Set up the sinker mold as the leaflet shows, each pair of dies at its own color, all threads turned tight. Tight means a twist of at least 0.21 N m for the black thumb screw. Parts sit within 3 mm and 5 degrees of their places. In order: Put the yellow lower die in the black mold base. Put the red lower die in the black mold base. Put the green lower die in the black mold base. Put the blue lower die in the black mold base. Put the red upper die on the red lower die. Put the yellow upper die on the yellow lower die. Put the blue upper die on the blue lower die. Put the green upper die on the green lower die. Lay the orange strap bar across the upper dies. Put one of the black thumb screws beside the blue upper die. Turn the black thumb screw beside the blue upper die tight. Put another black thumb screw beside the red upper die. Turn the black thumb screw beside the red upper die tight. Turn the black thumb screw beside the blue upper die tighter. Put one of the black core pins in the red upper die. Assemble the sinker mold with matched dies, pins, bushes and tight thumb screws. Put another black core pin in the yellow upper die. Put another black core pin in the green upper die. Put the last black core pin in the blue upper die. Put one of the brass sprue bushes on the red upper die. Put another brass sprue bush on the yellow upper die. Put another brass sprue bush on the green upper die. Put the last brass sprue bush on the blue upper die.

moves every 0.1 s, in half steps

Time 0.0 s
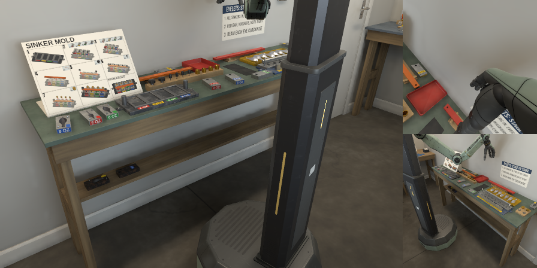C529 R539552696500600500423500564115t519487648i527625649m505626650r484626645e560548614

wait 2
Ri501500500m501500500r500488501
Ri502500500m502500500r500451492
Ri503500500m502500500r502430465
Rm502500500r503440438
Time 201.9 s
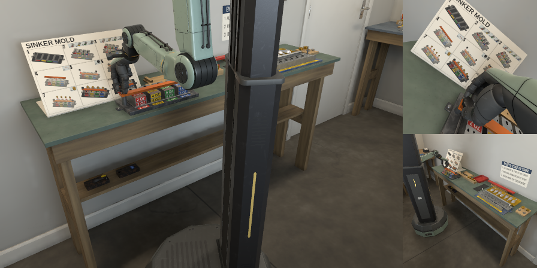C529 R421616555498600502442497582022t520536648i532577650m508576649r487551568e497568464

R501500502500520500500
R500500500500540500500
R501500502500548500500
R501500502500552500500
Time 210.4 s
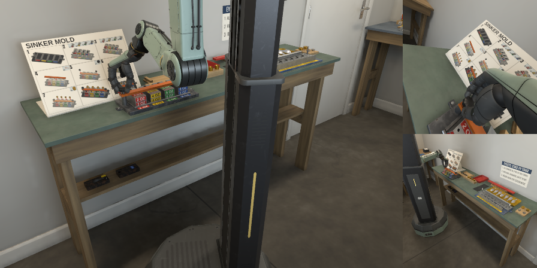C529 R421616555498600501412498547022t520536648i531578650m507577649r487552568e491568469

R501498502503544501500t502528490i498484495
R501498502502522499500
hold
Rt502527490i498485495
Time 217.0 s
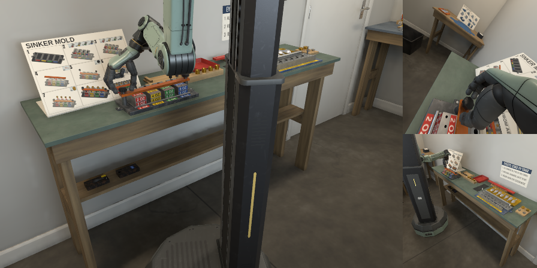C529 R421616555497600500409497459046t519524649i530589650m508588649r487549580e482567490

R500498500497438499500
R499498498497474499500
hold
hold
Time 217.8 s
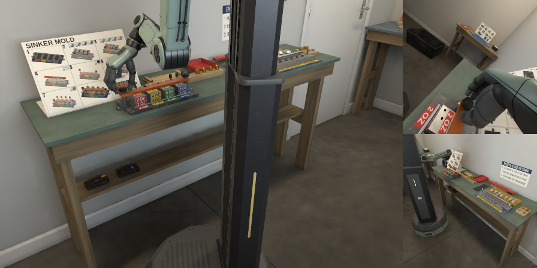C529 R421616555497600498419497442036t519529649i530584651m508584650r487549580e478565499

Rt500511500i500489500m500489500
Rt500504500m500494500
Rt500501499i500498499m500499499
Rt502514495i499493497m500494496r500500498
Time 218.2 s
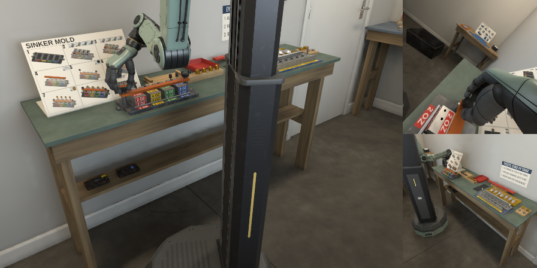C529 R421615555497600498419497442026t519533649i531578651m508578651r487549580e478565499

Rt503527491i498487495m499488494r500500496
Rt504534488i498483495m499485494
Rm499485494r500500496
R500500500502520499500t504533487i498483494m499485494r500500497
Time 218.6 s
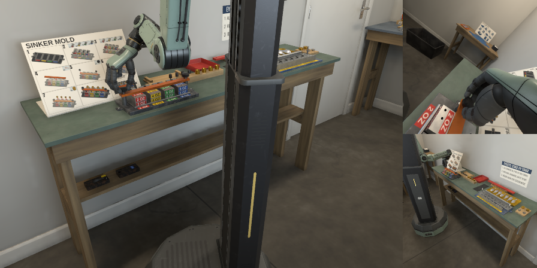C529 R421616555497600498417497444022t519536648i531577650m508576649r487549575e478565499

R500500500502550499500r500500497
R502500499500564500500t504532488r500501497
R501500497500566500500
R500498500500548500500t504531488r500501497
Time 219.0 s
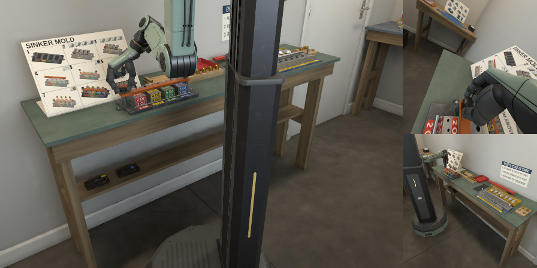C529 R421616555497600499401497486022t519536648i531577650m507576649r487550571e483568487

Rt504530489i497483495m500486495r500501497
R500500500
Rt504529490i497484495m500487495r500501498
Rt504528490m500488495r500501498
Rt503527490i498484495
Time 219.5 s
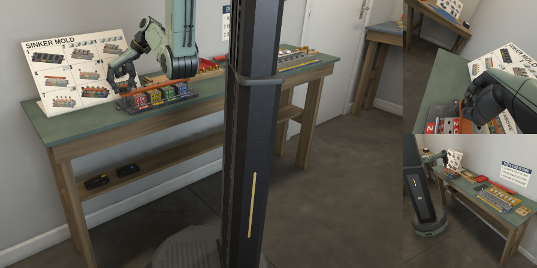C529 R421616555497600499401497490022t519536648i531578650m508576649r487551568e484568484

R500500500502506499500t503526491i498485495
R500500500502530499500
R500500500500554500500
R499500498500566500500
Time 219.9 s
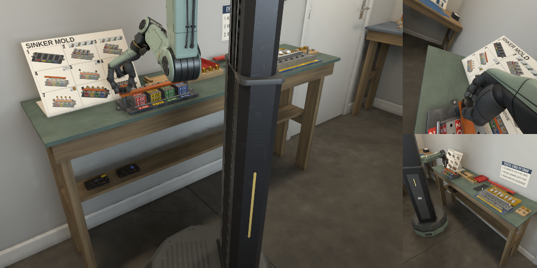C529 R421616555497600500401497512022t520536648i531577650m508576649r487551567e487569478

R502500499500564500500
R500500500501538502500
hold
R501498502502502499500
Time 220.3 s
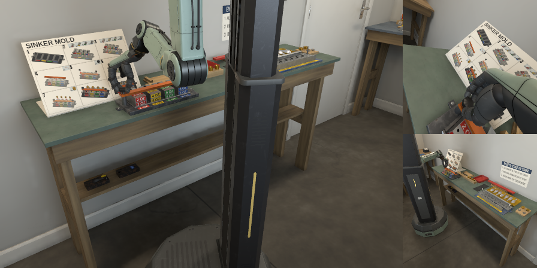C529 R421616555497600501409497541022t519536648i531577650m508576649r487551567e491568470

hold
R500500500
hold
R501498502500506500500
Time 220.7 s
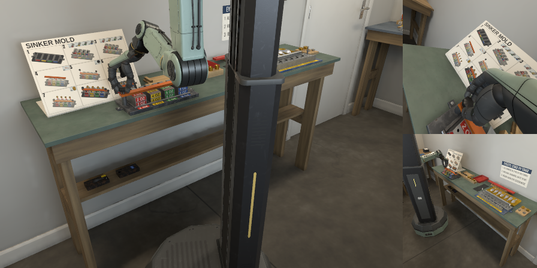C529 R421616555497600502409497542022t519536648i531577650m508576649r487551567e491568469

R500500500500526500500
R500500500500546500500
R500500500500552500500
R500500500500550500500
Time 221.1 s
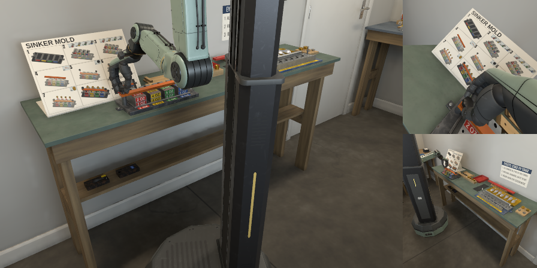C529 R421616555498600502425497566022t519536648i531577650m508576649r487551567e494568465

R501500502500548500500
R501500502500548500500
R501500502500550500500
R501500502500544500500
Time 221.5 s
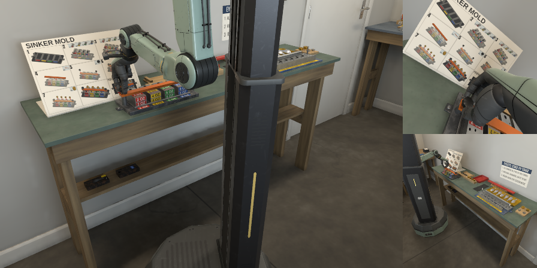C529 R421616555498600502455497589022t519535648i531577650m508576649r487551567e497568465

R501498502502526499500
Rt505527491
hold
hold
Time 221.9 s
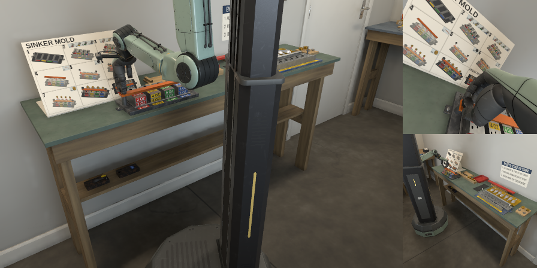C529 R421616554499600503465497594022t518535648i531577650m508576649r487551567e497568466

R502500504498524501500
R501498502498548501500
R501498502499558498500
R501500502499564498500
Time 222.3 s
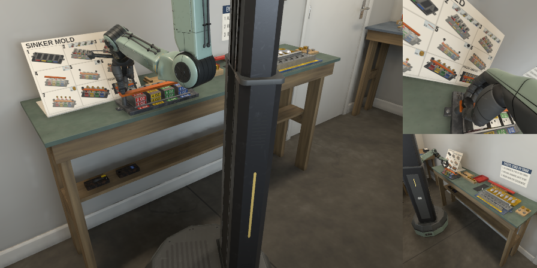C529 R421616555500600503493497600022t518535648i531577650m508576649r487551567e495568470

R501498502500568500500
R501498502500568500500t506528491m499489496
R501498502499552498500
R503498501499526498500
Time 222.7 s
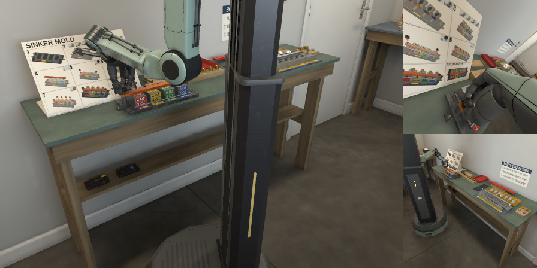C529 R421616555501600503539497592022t517535648i531576650m508576649r487551567e485569477

Rt508527491
hold
hold
R503498501499530498500t509527491
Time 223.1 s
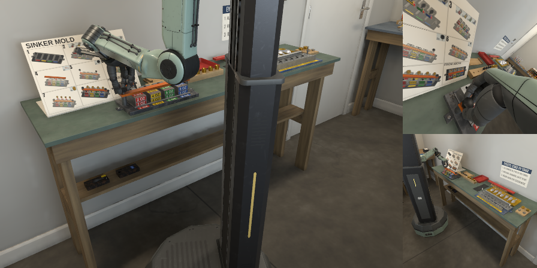C529 R421616555501600503541497591022t517535648i531576650m508576649r487551567e484569477

R503498501500558500500
R501500502498568501500m500490496
R501498502497566499500t509526491i497487496
R503498501497542499500
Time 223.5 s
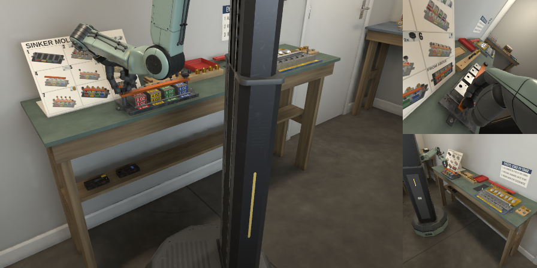C529 R421616555502600503578497563023t515535648i531575649m508577650r487551567e471567485

hold
Rt513527491i498489496m499488495
hold
Rt511521494i498491497m499491496
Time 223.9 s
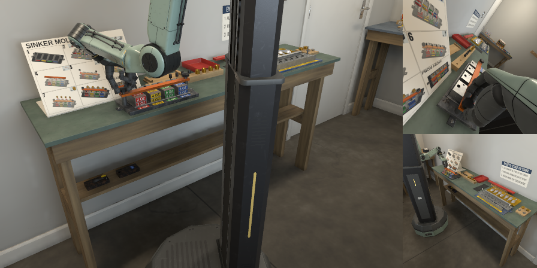C529 R421616555502600502581497559023t515534648i531575649m508577650r487551567e470566486

Rt504507499i499497499m500497499
R503496501t500499500i499500500m500501500
Ri500501500
R502498499i500501500m500501500
Rt500501500i500501500m500501500
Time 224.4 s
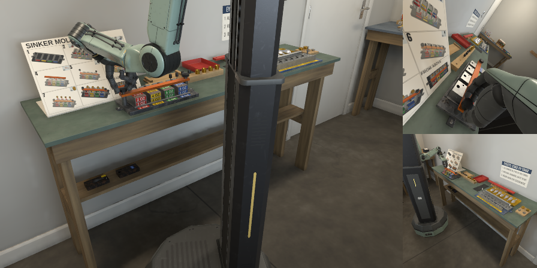C529 R421615555502600502581497558027t514531649i531577649m508578650r487551567e470566487

Rt500498499i500503500m500503500
Rt502495499i500508500m500507500r500499504
R500500500500494500500t504491500i500511500m500509500r500498506
R500502500500466500500r500499507
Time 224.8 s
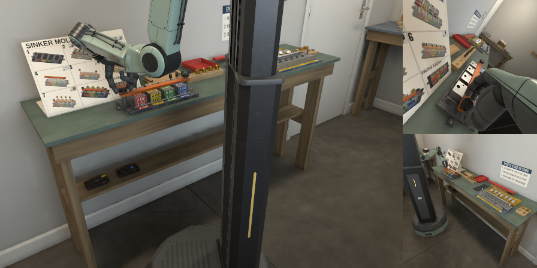C529 R421615555502600502580497559039t516527648i531584650m508585650r487550570e470566486

R501502497500434500500t503497501m500504500r500499507
R503500497500420500500r500499506
R503500497500418500500r500499505
R502500499501422502500
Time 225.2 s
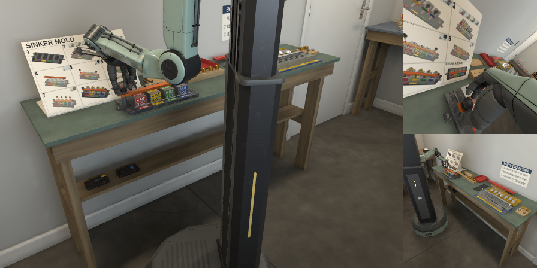C529 R421616554502600502530498595046t519523649i531588650m508589650r487549579e485569477

R500500500501424502500
R500500500501432502500
R500500500501440502500
R502500499501442502500
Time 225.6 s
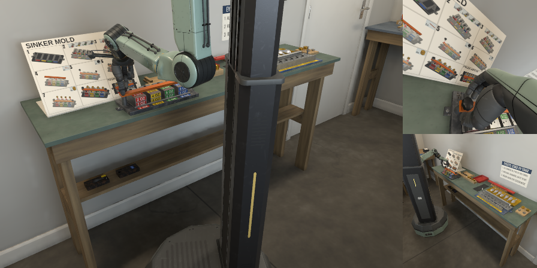C529 R421616555500600502485498599046t519524649i531589650m508589650r487549580e495568469

R502500499501446502500
R500498500501450502500
R501500502501452502500
R501500502501464502500
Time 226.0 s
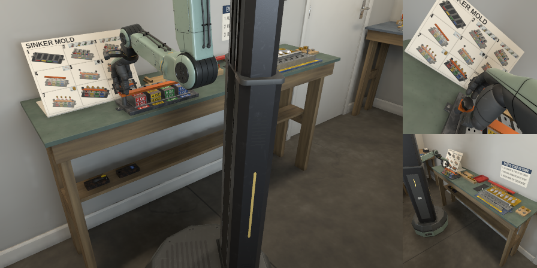C529 R421616555499600502445497583046t519524649i531589650m508589650r487549580e497568465

hold
hold
Rt501501500i500501500
Rt501505500i500497500m500496500
Rt501508500i500494500m500493500
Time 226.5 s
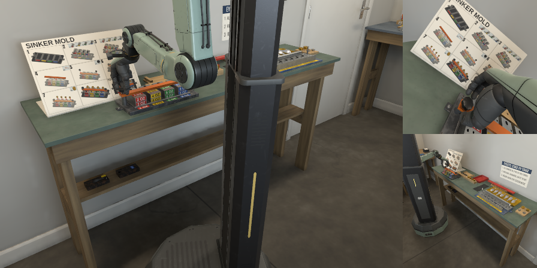C529 R421616555498600502442497582044t519525649i531588650m508588650r487549580e496568464

Rt500510500i500490500m500490500
Rt500511500i500489500m500489500
Rt500504500i500491500m500495500
Rt500498500i500500501m500499500
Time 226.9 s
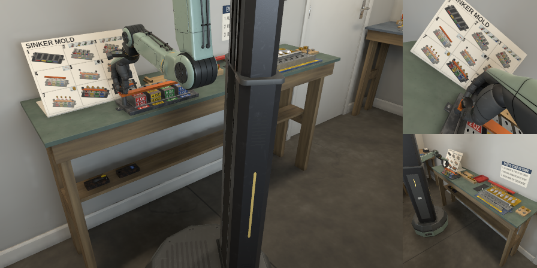C529 R421616555498600502442497582027t520532649i531578650m508578650r487549580e496568464

Rt501514496i499496498m499494497r500500498
Rt502527491i498490496m499488495r500500496
Rt503535487i498485495m499484493
Ri498485495r500500496
R500498500500512500500t503534487i498484495m499483493r500500497
